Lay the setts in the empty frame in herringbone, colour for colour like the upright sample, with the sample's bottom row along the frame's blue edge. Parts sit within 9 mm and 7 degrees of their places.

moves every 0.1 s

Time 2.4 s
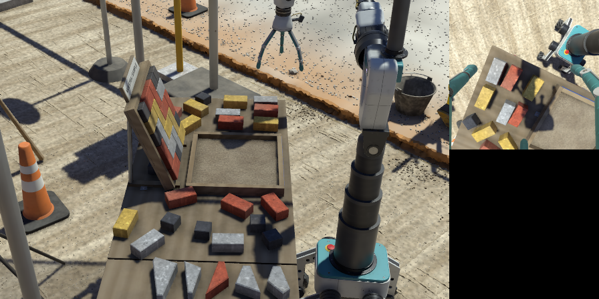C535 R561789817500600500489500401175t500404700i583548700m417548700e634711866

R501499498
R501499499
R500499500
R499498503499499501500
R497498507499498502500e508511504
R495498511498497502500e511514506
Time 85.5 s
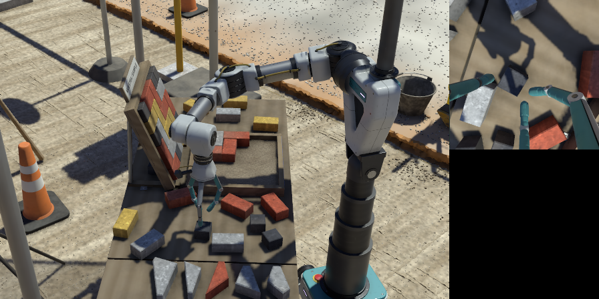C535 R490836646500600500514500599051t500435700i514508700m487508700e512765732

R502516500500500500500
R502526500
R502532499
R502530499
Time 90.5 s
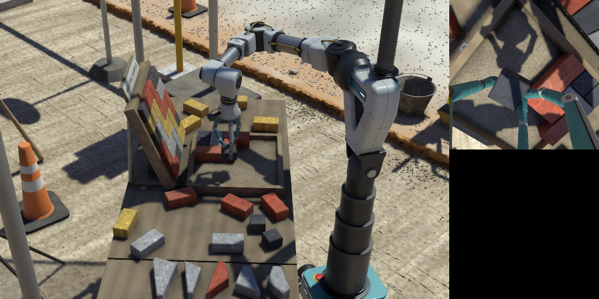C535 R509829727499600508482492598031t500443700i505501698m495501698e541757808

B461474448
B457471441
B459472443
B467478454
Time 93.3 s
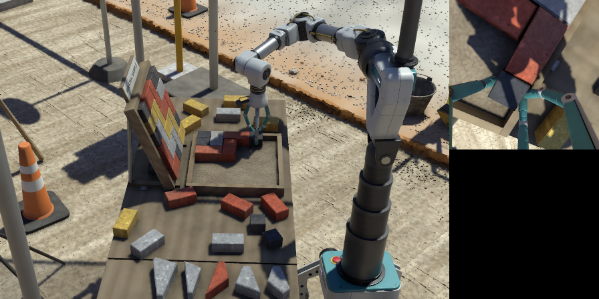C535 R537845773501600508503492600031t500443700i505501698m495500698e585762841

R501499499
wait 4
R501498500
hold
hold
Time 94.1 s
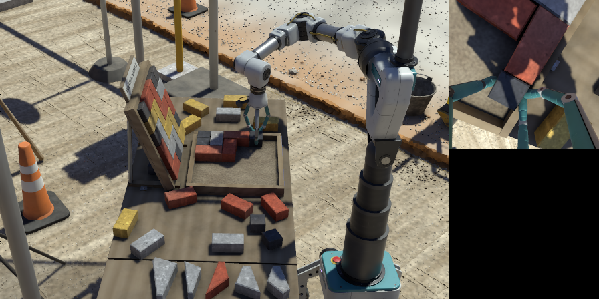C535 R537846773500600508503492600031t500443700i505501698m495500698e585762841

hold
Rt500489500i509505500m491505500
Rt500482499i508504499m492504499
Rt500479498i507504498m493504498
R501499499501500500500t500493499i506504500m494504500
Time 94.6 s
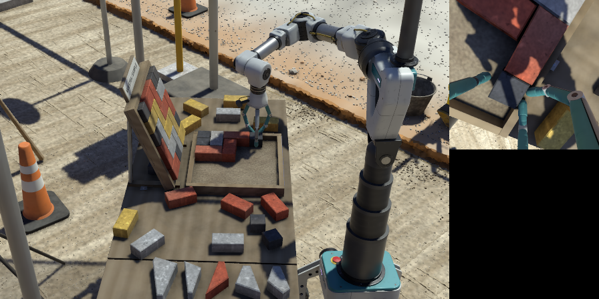C535 R537845773500600508503492600054t500426699i512504696m488504696e585762841

Rt500506500i502503502m498503502
Rt500510501i500502503m500502503
Rt500507501
hold
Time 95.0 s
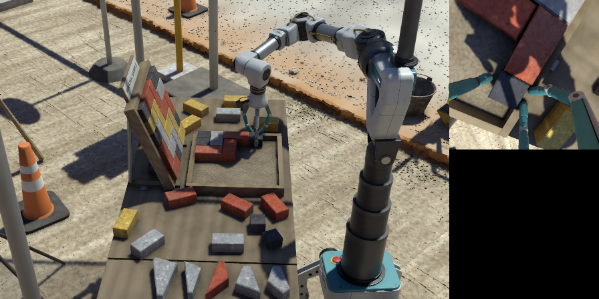C535 R537845773500600509503491600052t500433699i514507699m486507699e584762841

Rt500502500m500501501
Ri500501501
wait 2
Rm501501500
Ri499500500
R501492500m501500500
R502479499m500499500
R505470508499500501500
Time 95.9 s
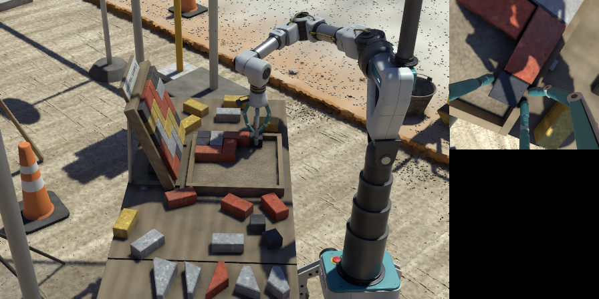C535 R537845773500600509503491600050t500435699i513508699m487508699e585761841

R510470525498501501500
R516478543497502501500i501500500
R520488555496503500500
R522495560496503500500
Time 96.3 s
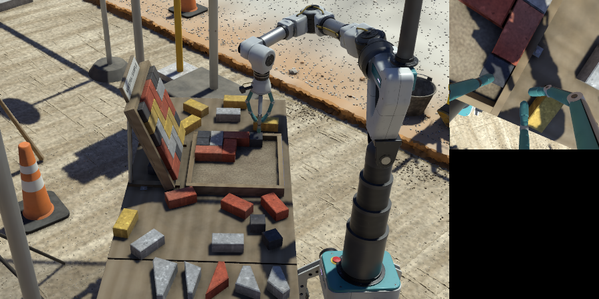C535 R541836784499600506505494600051t500435699i513507700m487508699e597756848

R522499561496503500500
R521501557496503500500
R519501550
R514500536498502500500
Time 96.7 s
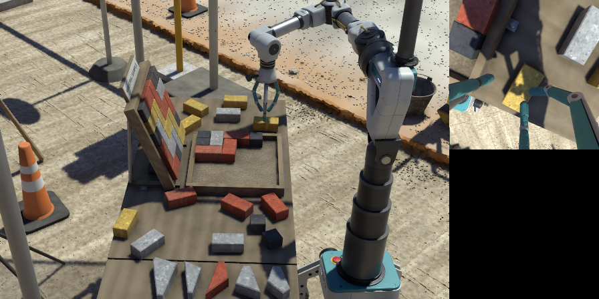C535 R547836803500600501508499600051t500435699i514508700m487508699e617750855

R508499521
hold
hold
hold
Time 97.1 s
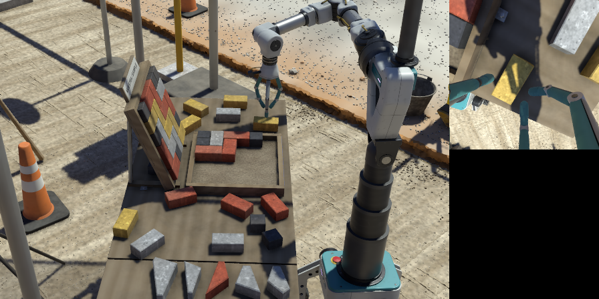C535 R549836809500600500509500600051t500435699i514508700m487508699e622748856

hold
R501510498
R500522497
R500531497
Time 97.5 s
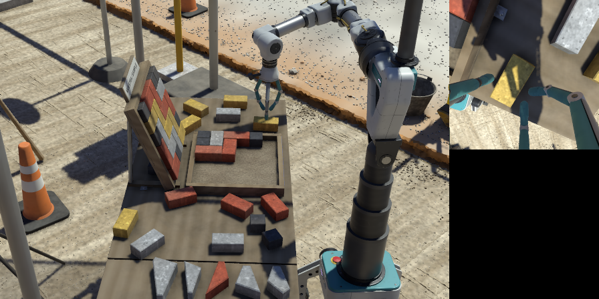C535 R549840808500600500509500600051t500435699i514508700m487508699e622749856

R500532497
R501527498500500500500
R502521498
R501513499
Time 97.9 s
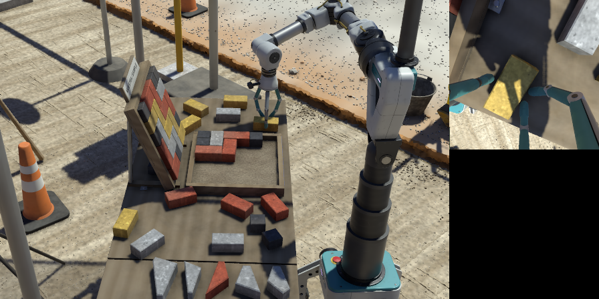C535 R549850808500600500509500600051t500435699i514508700m487508699e619751856

hold
hold
hold
hold
Rt500521500i487493497m513493497
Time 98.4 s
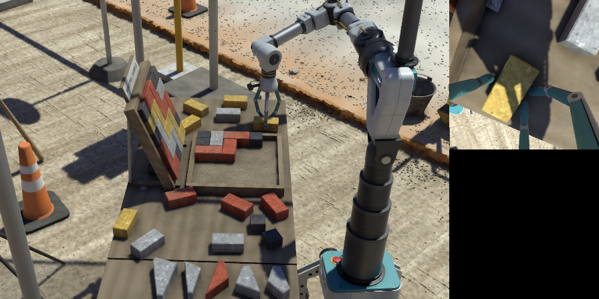C535 R549851808500600500509500600049t500436699i513507699m488507699e619751856

hold
Rt500519500i490494497
Rt500521498i490492496m508493496
Ri486488493m512488493
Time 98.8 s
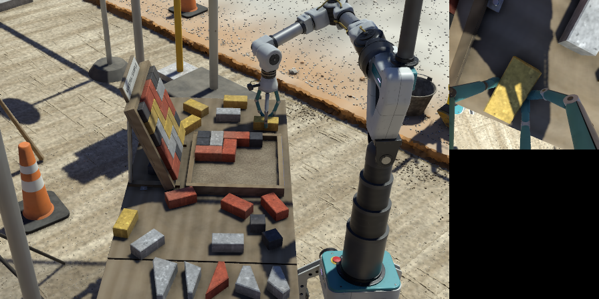C535 R549851808500600500509500600032t500448700i505506698m495506698e619751856

Ri486486492m513485492
Ri488484492m512483492
Ri489482492m511481492
Ri489481492m510480492
hold
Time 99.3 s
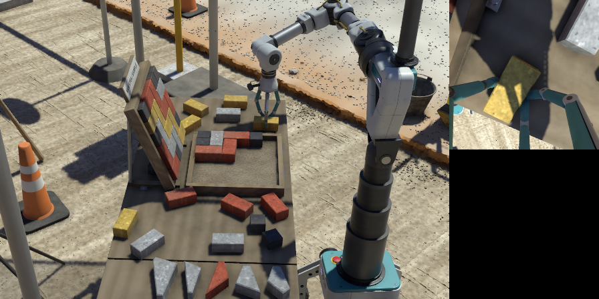C535 R549851808500600500509500600031t500446699i505503698m495503698e619751856

hold
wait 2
R501498497
hold
hold
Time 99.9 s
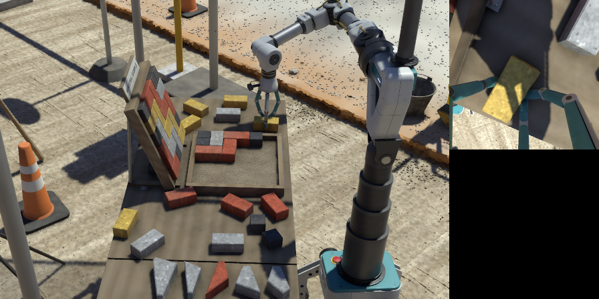C535 R549851808500600500509500600031t500445699i504502698m495502698e619751856

hold
R501487499
R501474498
R500456496
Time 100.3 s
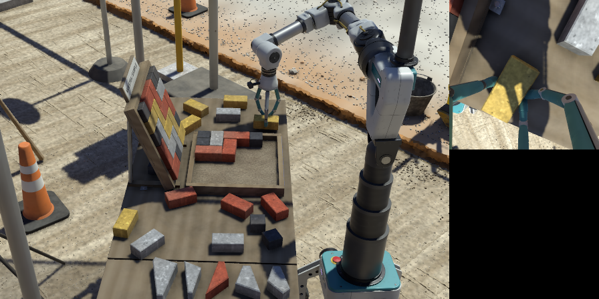C535 R549847808500600500509500600031t500444700i504502698m495501698e619751856

R498444491
R493446475502499500500
R487456457505499499500e461506492
R482472440507498499500e438513483
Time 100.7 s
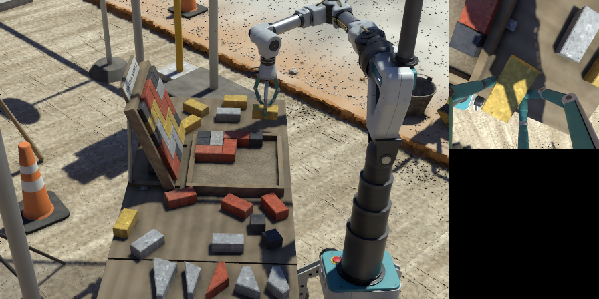C535 R546831800500600503508497600031t500444700i504502698m495501698e615750855

R479482432508498500500e426515474
R479490429509498500500e421516466
R479493429509498500500e422515460
R479494429508497500500e424513452
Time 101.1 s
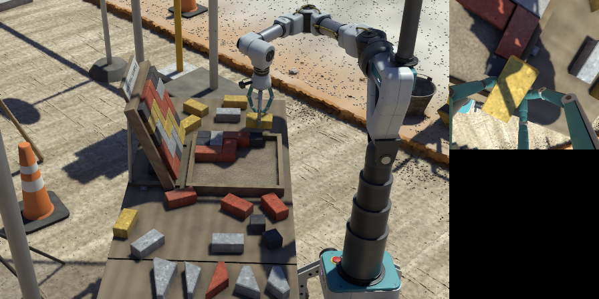C535 R539829778501599514506486599031t500444700i504501698m495501698e589755844

R479495431508497500500e429511447
R482494437507498500500e440507449
R485495447506498500500e452501454
R491496466e472497471
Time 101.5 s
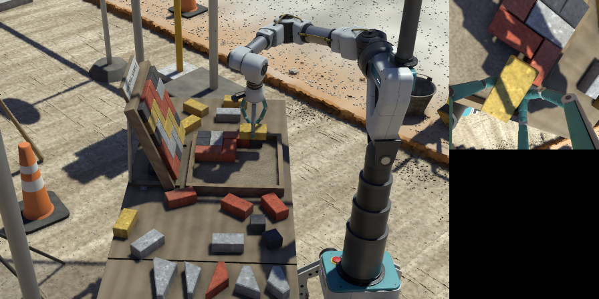C535 R533828761501598521504479598031t500444699i504501698m495501698e567758827

R496497482e487495486
Re498497498
R501497499
hold
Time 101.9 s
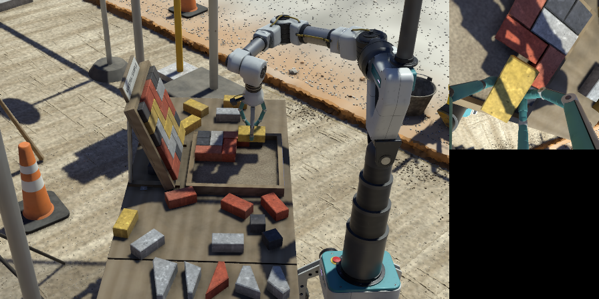C535 R532827756500597522503478597031t500444699i504501698m495501698e563757823

hold
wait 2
R502498500
hold
hold
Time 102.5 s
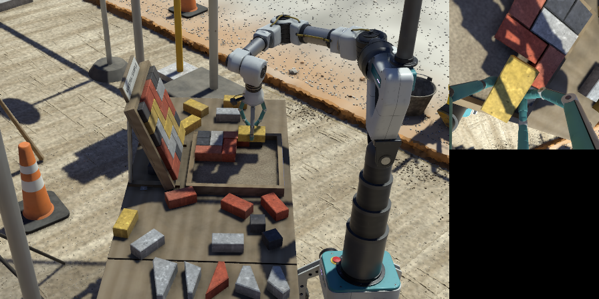C535 R532828757500597522503478597031t500444699i504501698m495501698e564757823

hold
hold
R501510497
R500523497500499499500
R499532497
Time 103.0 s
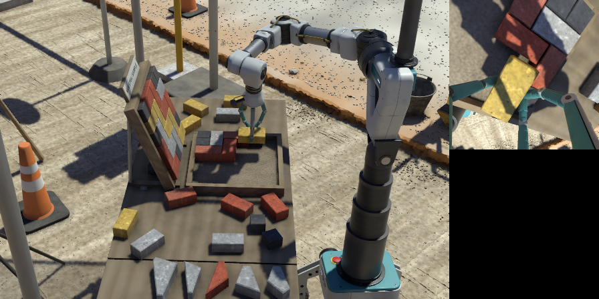C535 R532831757501597522502478597031t500444699i504501698m495501698e563759823

R498531498
R497526499
R497521499
R498515499
